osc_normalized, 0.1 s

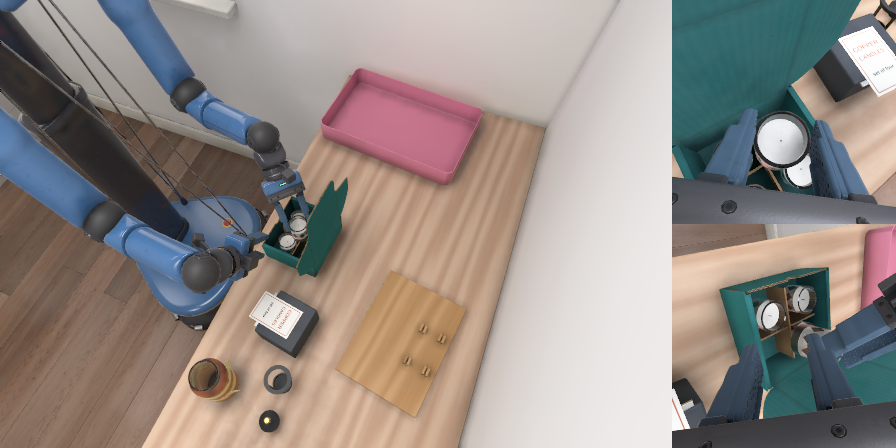R 563 -120 177, 4 66 -75, -1 75 67, 40. L 614 -20 162, 53 -47 -71, -67 -74 0, 47. Base. Camera 960 -420 1123, -23 40 -89, 91 40 -6

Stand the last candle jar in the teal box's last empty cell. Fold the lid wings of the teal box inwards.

[-0.008, -0.071, 0.026, 0.001, -0.128, 0.122, 0.15, -0.003, -0.029, -0.001, 0.000, 0.000, -0.005, 0.22, 0.000, 0.000, 0.000]
